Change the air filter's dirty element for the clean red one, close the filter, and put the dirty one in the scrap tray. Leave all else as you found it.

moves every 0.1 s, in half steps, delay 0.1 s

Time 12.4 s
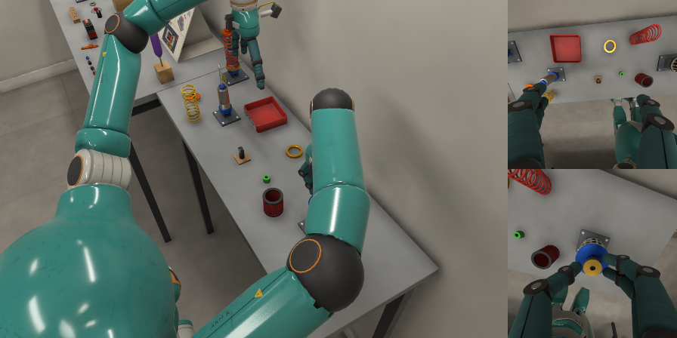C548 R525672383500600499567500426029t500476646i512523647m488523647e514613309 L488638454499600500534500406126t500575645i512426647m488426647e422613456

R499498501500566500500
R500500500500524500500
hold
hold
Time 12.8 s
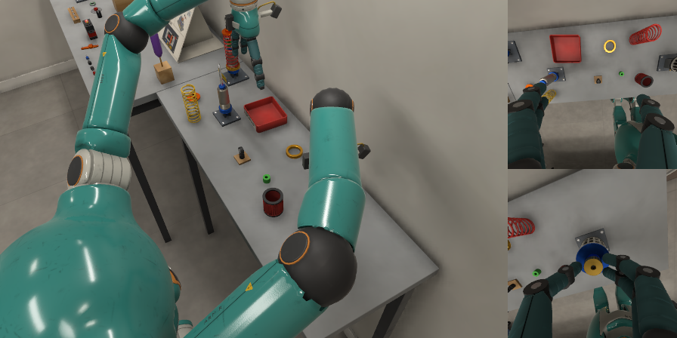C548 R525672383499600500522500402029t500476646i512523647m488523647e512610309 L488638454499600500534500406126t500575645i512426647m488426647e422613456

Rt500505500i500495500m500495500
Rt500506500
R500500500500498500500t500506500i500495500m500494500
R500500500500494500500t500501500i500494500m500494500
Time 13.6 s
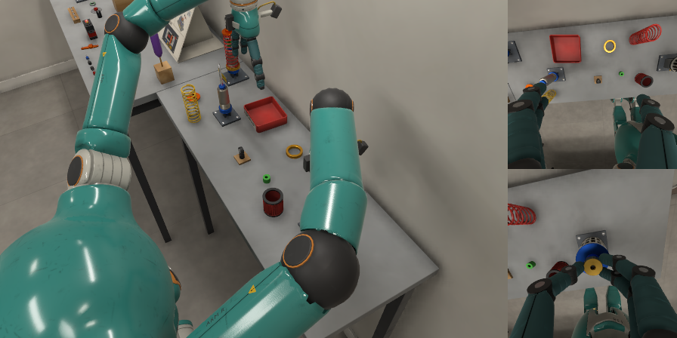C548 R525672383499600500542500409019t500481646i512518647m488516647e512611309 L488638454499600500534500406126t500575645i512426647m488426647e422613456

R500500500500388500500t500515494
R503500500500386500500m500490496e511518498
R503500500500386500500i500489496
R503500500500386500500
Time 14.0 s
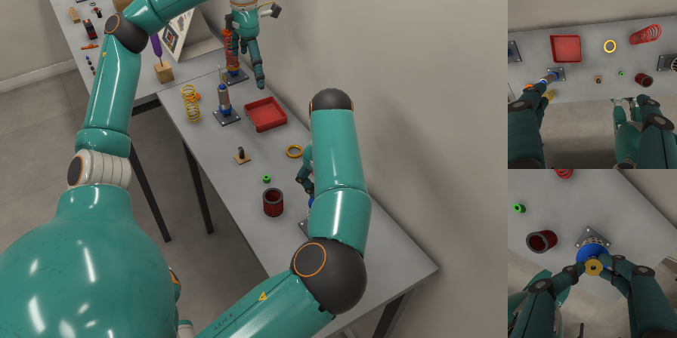C548 R524672383500600499596500471017t500482645i512517646m488516646e515615308 L488638454500600500534500406126t500575645i512426647m488426647e422613456

R503500500500386500500e510518499
R503500500500388500500
R503500503500386500500e507516502
R503500503500386500500
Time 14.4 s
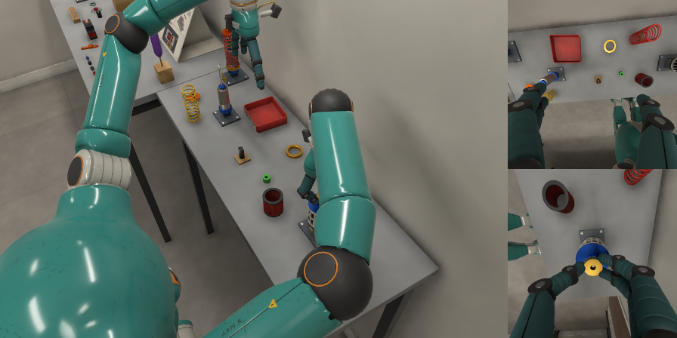C548 R524672382500600499584501554017t500482645i512516646m488516646e517619308 L488638454499600500534500406126t500575645i512426647m488426647e422613456

R503500503500386500500e506514503
R503500503501386501500
R500500503500386500500
R500500503500386500500e504514502
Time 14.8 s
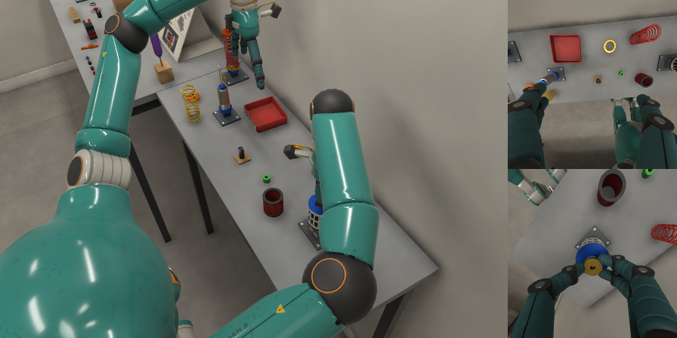C548 R525672382499600500514501599017t500482645i512516646m488515646e519623308 L488638454499600500533500406126t500575645i512426647m488426647e422613456

R500500503500384500500
R500500503500386500500e503510503
R500500503500386500500
R500500503500386500500
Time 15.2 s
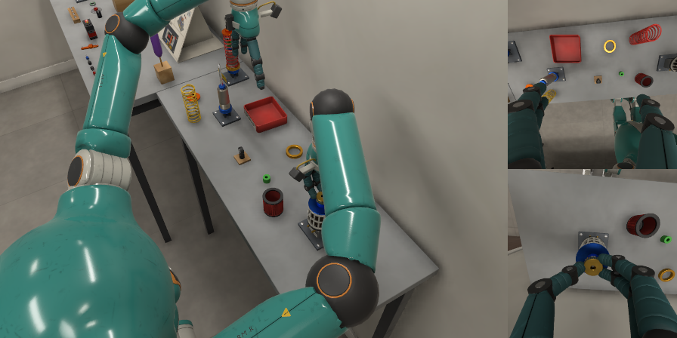C548 R525672382500600499433500575017t500482645i512516646m488515646e520626309 L488638454499600500534500406126t500575645i512426647m488426647e422613456

R500500503500384500500e503512503
R499500501500386500500
R499500501500386500500
R499500501500384500500e503510503
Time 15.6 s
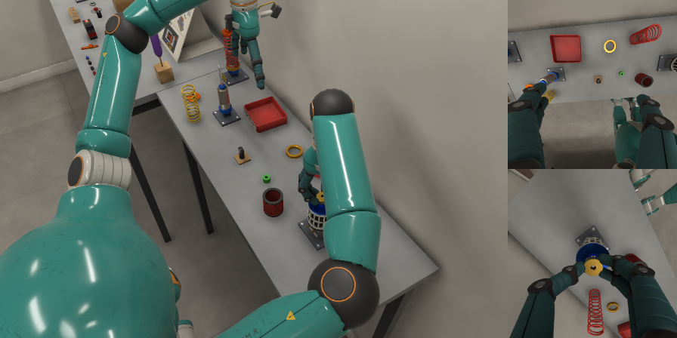C548 R525672382500600500400500498017t500482645i512516646m488516646e521629309 L488638454499600500534500406126t500575645i512426647m488426647e423613456

R499500501500386500500
R499500501500386500500e501508504
R500500500500386500500
R500500500500394500500
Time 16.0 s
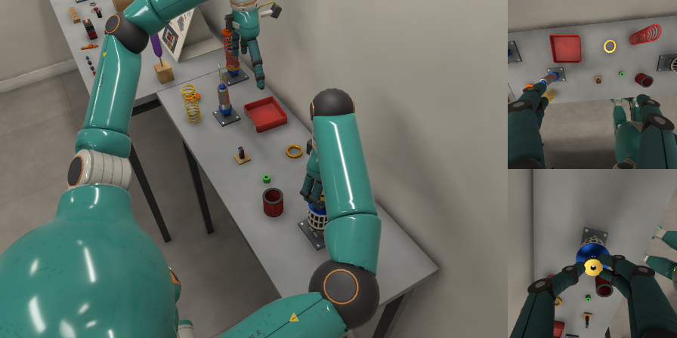C548 R525672383500600500437500422017t500482645i512516646m488516646e522631310 L488638454499600500534500406126t500575645i512426647m488426647e422613456

R500500500499434499500
R500500500500476500500
hold
R501500499500500500500
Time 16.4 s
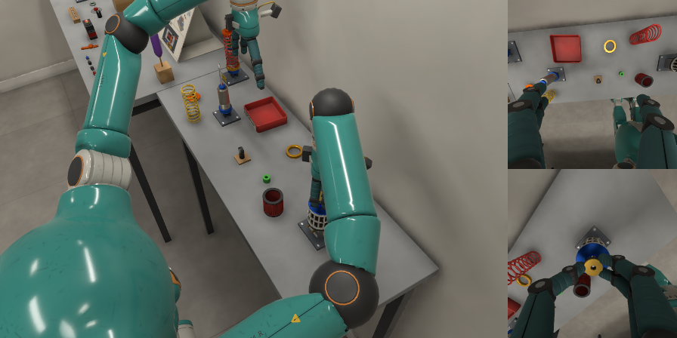C548 R525672383499600500473500404017t500482645i512516646m488516646e522633311 L488638454499600500534500406126t500575645i512426647m488426647e422613456

Rt500511496i500493497m500493497
Rt500504499i500497499m500498499
R500500500500504500500t500499500i500501500m500501500e499494499
R500500500500514500500t500498500i500502500m500502500e499492499
R501500499500528500500t500497500i500503500m500503500
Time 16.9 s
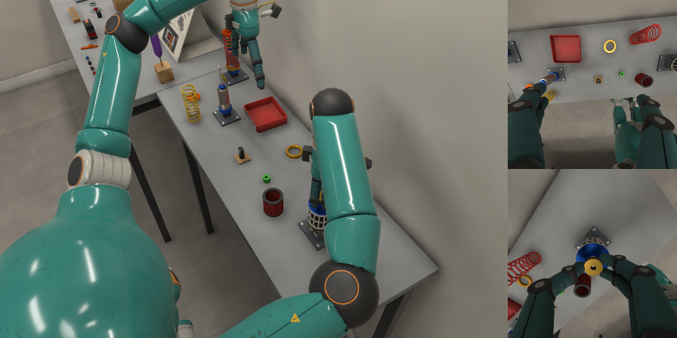C548 R525671383500600500471500404020t500481646i512518646m488517646e522633310 L488638454499600500533500406126t500575645i512426647m488426647e422613456

R500500500500562500500t500496500i500504500m500504500
R500500500500596500500e497490497
R500500500500612500500
R499498499500616500500m500502500
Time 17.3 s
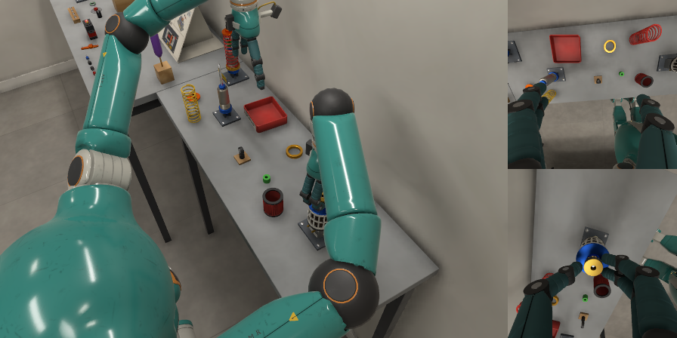C548 R525672383500600500425500434027t500477646i512522646m488521646e522631310 L488638454499600500534500406126t500575645i512426647m488426647e422613456

R500498500500616500500i500501500e497490497
R500500500500616500500
R500500500500616500500e496484498
R500500500500614500500
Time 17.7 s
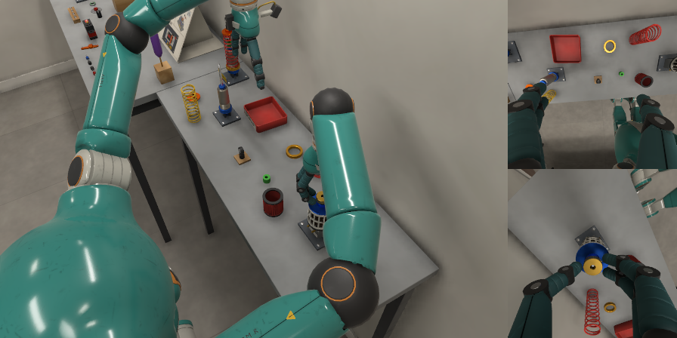C548 R525671383500600499401500515029t500476646i512523646m488523646e521629310 L488638454499600500533500406126t500575645i512426647m488426647e422613456

R499500501500614500500
R500502500500616500500e494484497
R500500500500616500500
R500498500500614500500
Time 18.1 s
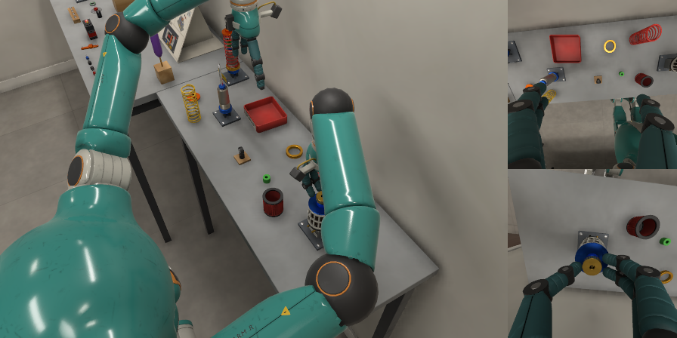C548 R525671383500600499448500586029t500476646i512523646m488523646e520626309 L488638454499600500534500406126t500575645i512426647m488426647e422613456

R500500500500614500500e494486497
R500500500501616499500
R500500500501616499500
R500500500500616500500e492482497
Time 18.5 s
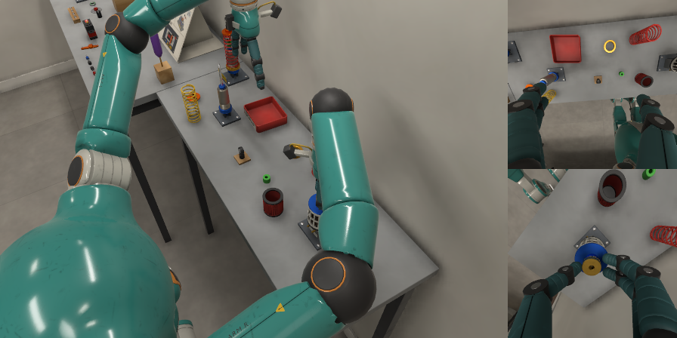C548 R525671383500600499533500595029t500476646i512523646m488523646e519623309 L488638454499600500534500406126t500575645i512426647m488426647e422613456

R500500500501614501500
R500498500500614500500
R500500500500616500500e490480501
R499500501500614500500
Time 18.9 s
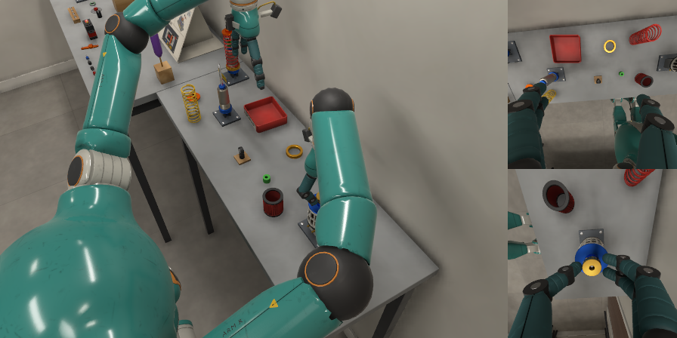C548 R525671383500600499593500536029t500476646i512523646m488523646e518620308 L488638454499600500534500406126t500575645i512426647m488426647e422613456

R500500500500614500500
R500500500500616500500e487480501
R500500500500616500500
R500498500500614500500
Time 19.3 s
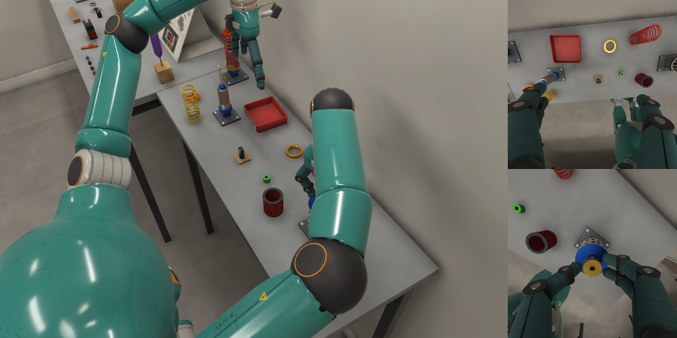C548 R525671383500600499587500451029t500476646i512523646m488523646e515615308 L488638454499600500534500406126t500575645i512426647m488426647e422613456

R500500500500614500500e484476501
R500500500500608500500
R499500501501566499500
R500500500500522500500
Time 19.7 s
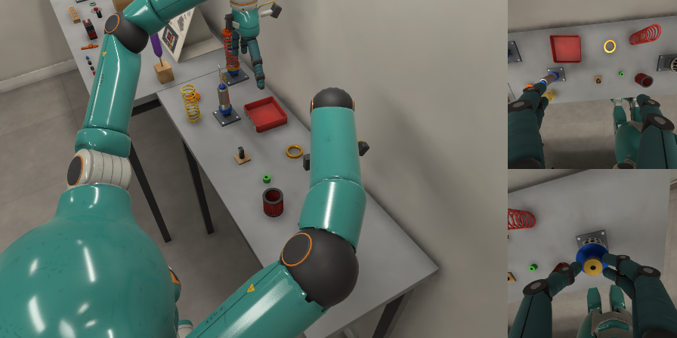C548 R525671383499600500526500403029t500476646i512523646m488523646e512611309 L488638454499600500533500406126t500575645i512426647m488426647e422613456

R501498499500504500500
R500500500
hold
Rt500504500i500496500m500496500
Rt500505500i500495500
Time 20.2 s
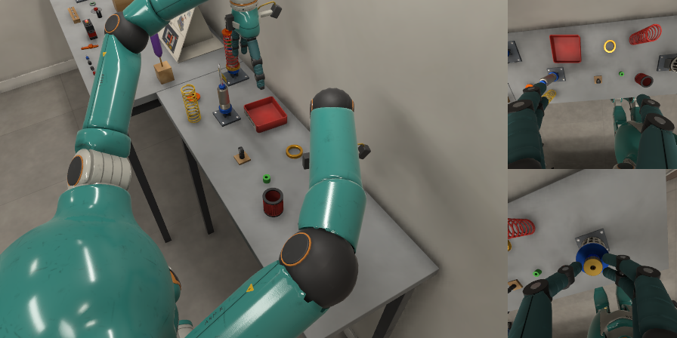C548 R525671383500600500521500402029t500476646i512523646m488523646e512610309 L488638454499600500534500406126t500575645i512426647m488426647e422613456

R500500500500498500500t500505500i500495500m500496500
R500500500500496500500t500501500i500495500m500496500
R501500499500494500500i500499500m500496500
R501500499500482500500m500495500
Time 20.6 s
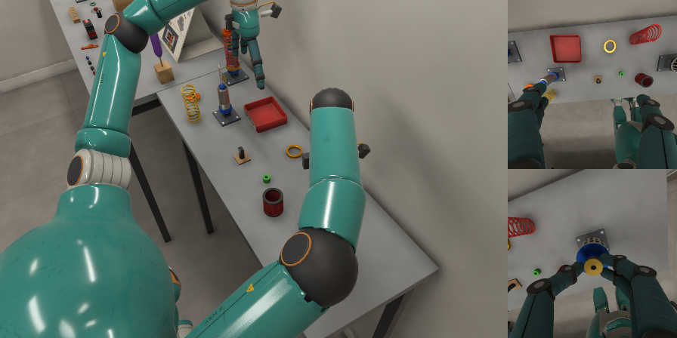C548 R525671383500600500523500403021t500480646i512518647m488519646e512610309 L488638454499600500534500406126t500575645i512426647m488426647e422613456

R500500500500464500500t500507498i500496499m500498499
R500500500500432500500t500512496i500492497m500495498
R500500500500402500500t500512496i500491497e510516499
R503500500500388500500i500491497m500494498
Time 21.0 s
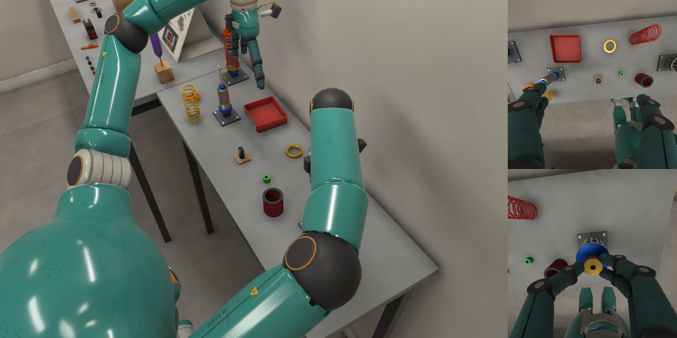C548 R525671383500600500551500414019t500481646i512518647m488516646e513612308 L488638454499600500534500406126t500575645i512426647m488426647e422613456

R503500500500386500500t500511496i500490497
R503500500500386500500t500512495m500493497e510516499
R503500500500386500500t500514495i500489497m500492497
R501500501500386500500t500515494i500489496m500492497
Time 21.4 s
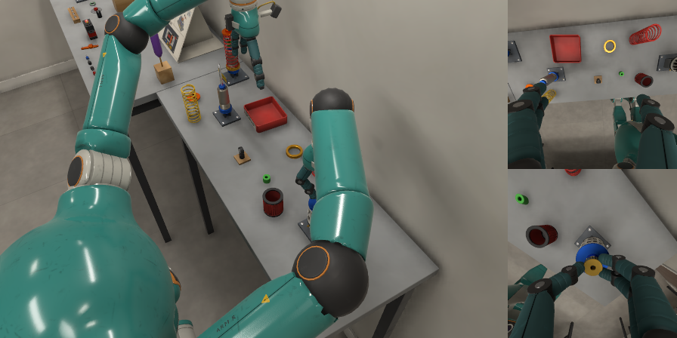C548 R525671382499600499598501482018t500481645i512517646m488516646e516616308 L488638454500600500533500406126t500575645i512426647m488426647e422613456

R501500501500386500500e508518500
R501500501501386499500
R501500501500386500500e506514500
R501500501500386500500
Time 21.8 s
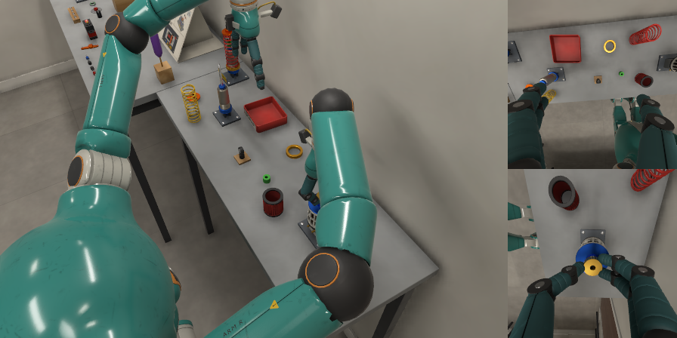C548 R525671382500600500578500563017t500481645i512516646m488515646e518620308 L488638454499600500533500406126t500575645i512426647m488426647e423613456

R503500503500386500500
R501500501500386500500e506514503
R501500501500386500500
R500500503500386500500
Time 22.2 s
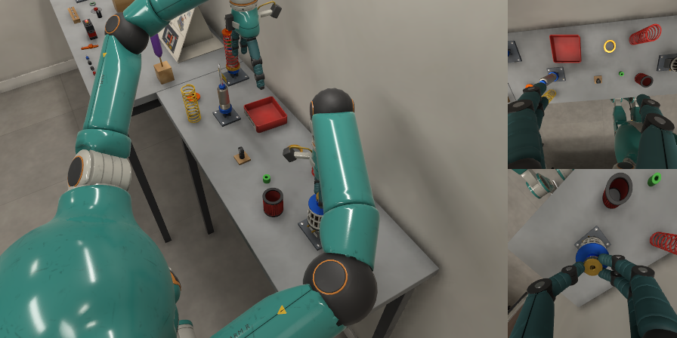C548 R525671382500600500502500600017t500481645i512516646m488515646e519624308 L488638454499600500534500406126t500575645i512426647m488426647e423613456

R500500503500386500500e503510503
R500500503500384500500
R500500503500386500500
R500500503500386500500e503512503
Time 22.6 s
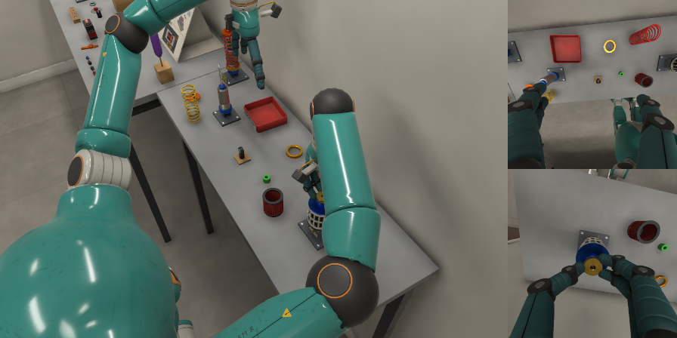C548 R525671382500600499425500566017t500481645i512517646m488515646e521627309 L488638454499600500533500406126t500575645i512426647m488426647e422613456

R499500501500384500500
R499500501500384500500
R499500501500386500500e501506501
R500500500500386500500
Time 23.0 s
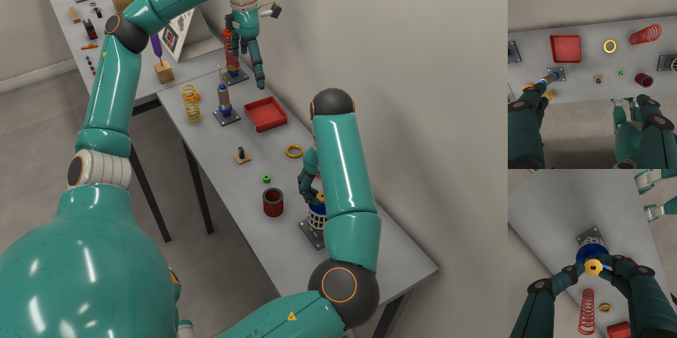C548 R525671383500600500401500486017t500482645i512517646m488516646e521630310 L488638454499600500534500406126t500575645i512426647m488426647e422613456

R500500500500386500500
R500500500500386500500
R500500500500394500500e500502500
R500500500500434500500
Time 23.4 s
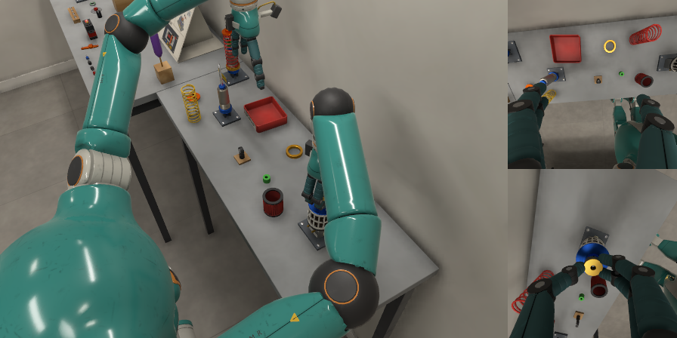C548 R525671383499600500447499415017t500482645i512517646m488516646e522632310 L488638454499600500534500406126t500575645i512426647m488426647e422613456

R501500499500476500500
hold
hold
Rt500511496i500492497m500494498
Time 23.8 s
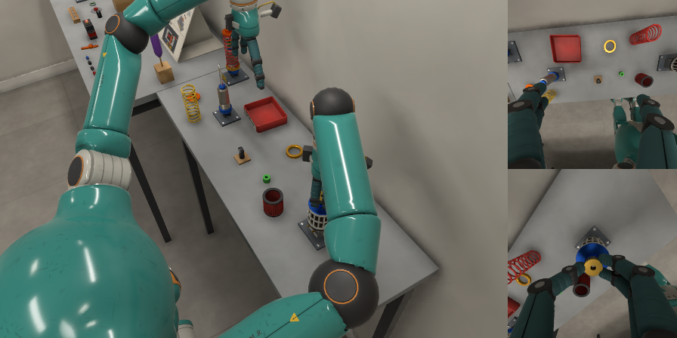C548 R525671383499600500474499403017t500482645i512517646m488516646e522632310 L488638454499600500534500406126t500575645i512426647m488426647e422613456

R500500500500504500500t500504499i500497499m500498499
R500500500500512500500t500499500i500501500m500501500
R501500499500528500500t500498500i500502500m500502500
R501500499500564500500t500497500i500503500m500503500
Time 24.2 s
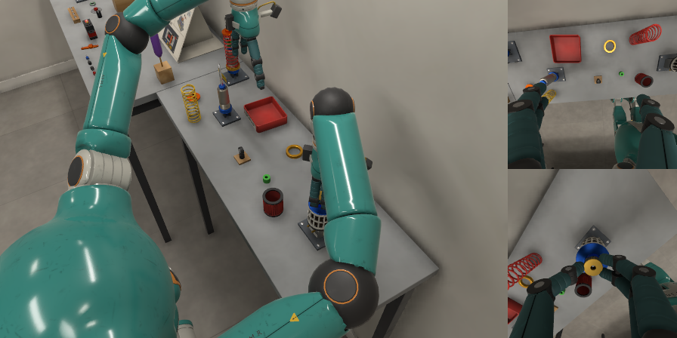C548 R525671383499600500467499405020t500480646i512518647m488517646e522632310 L488638454499600500534500406126t500575645i512426647m488426647e423613456

R500500500500598500500t500497500i500504500m500503500
R500500500500612500500i500503500m500503500e497486497
R500500500500614500500
R499498501500616500500i500501500
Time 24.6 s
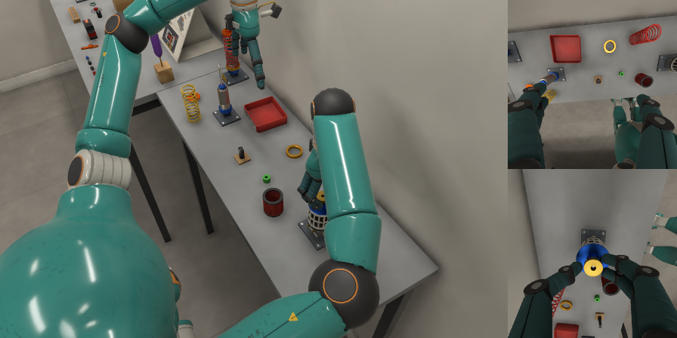C548 R525671382500600500413499451027t500477646i512522647m488521646e522631310 L488638454499600500533500406126t500575645i512426647m488426647e423613456

R499502501500616500500i500501500m500501500
R500500500500614500500m500501500e496484498
R500500500500614500500
R500498500500616500500t500499500m500501500
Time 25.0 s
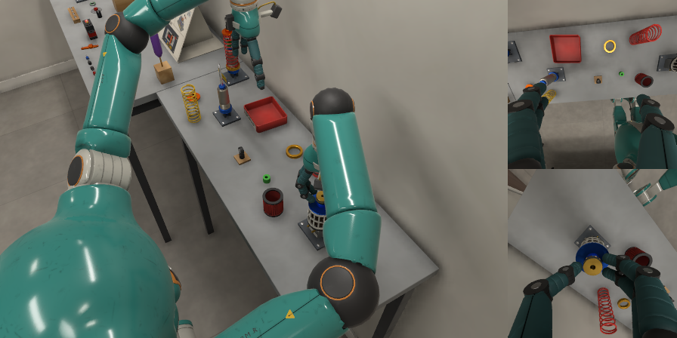C548 R525671383500600500407500536028t500477646i512523647m488522646e521628309 L488638454499600500534500406126t500575645i512426647m488426647e422613456

R499500499500616500500e496486498
R500500500500616500500
R500500500500616500500e493482495
R500500500500616500500
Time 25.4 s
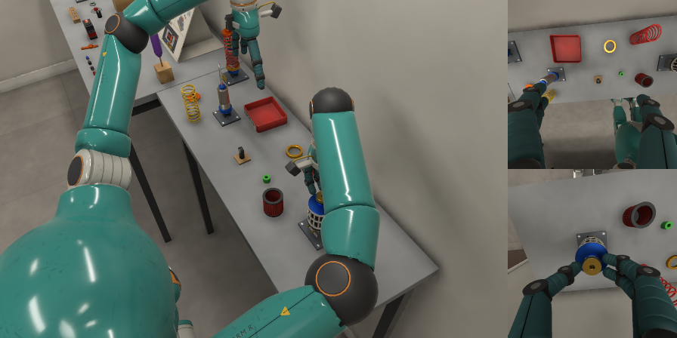C548 R525671383500600499468500595030t500476646i512523647m488523646e520625309 L488638454499600500534500406126t500575645i512426647m488426647e422613456

R500498500500614500500
R500500500500614500500e494486497
R500500500500616500500
R500500500501616499500e493482495
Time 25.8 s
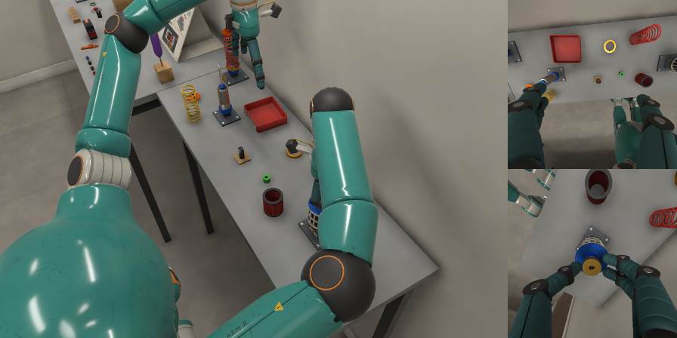C548 R525671383500600499552501586030t500476646i512523647m488523646e519622309 L488638454499600500533500406126t500575645i512426647m488426647e422613456

R500500500501616499500
R500498500500616500500e490482498
R500500500501614501500
R500500500500614500500e489480500
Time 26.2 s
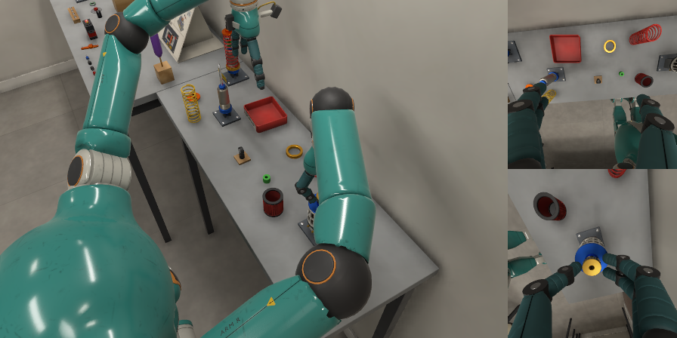C548 R525671383500600499599500515030t500476646i512523647m488523646e517618308 L488638454499600500534500406126t500575645i512426647m488426647e422613456

R500500500500616500500
R499500501500616500500
R500500500500614500500e486478502
R500500500500614500500
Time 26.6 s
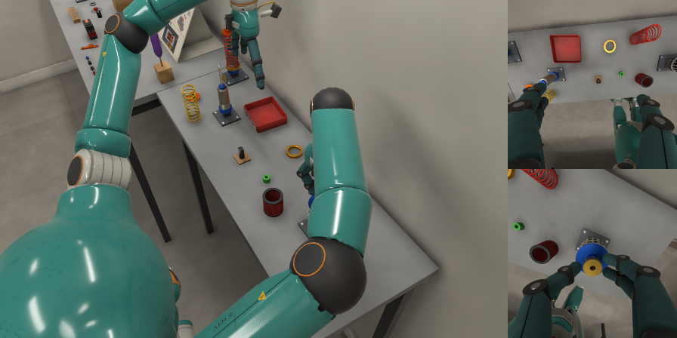C548 R525671383499600499575500433030t500476646i512523647m488523646e515615308 L488638454499600500534500406126t500575645i512426647m488426647e422613456

R499500501500608500500
R500500500500568500500
R501500499500524500500
hold
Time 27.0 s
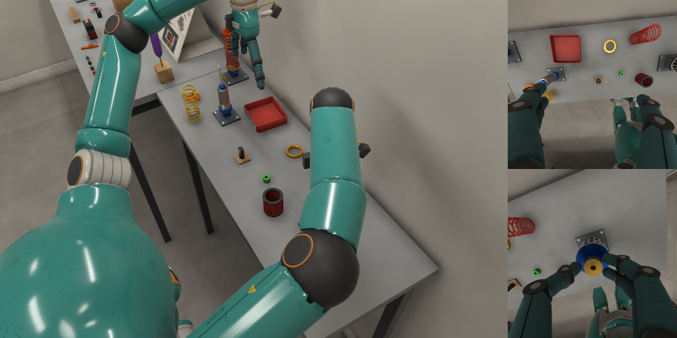C548 R525671383500600500521500402030t500476646i512523647m488523646e512611309 L488638454499600500534500406126t500575645i512426647m488426647e422613456

hold
Rt500505500i500496500m500496500
R500500500500498500500i500495500
R500500500500496500500t500505500i500495500m500496500
R500500500500494500500t500501500i500495500m500496500
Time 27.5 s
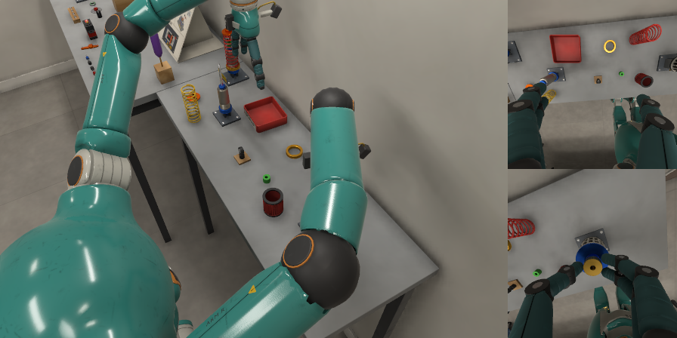C548 R525671383499600500522500402024t500479646i512520647m488520646e512611309 L488638454499600500534500406126t500575645i512426647m488426647e422613456

R500500500500482500500i500495500m500496501
R500500500500464500500t500500499i500499499m500499500e500500500
R500500500500432500500t500507498i500496498m500498499
R500500500500402500500t500513495i500492497m500494497
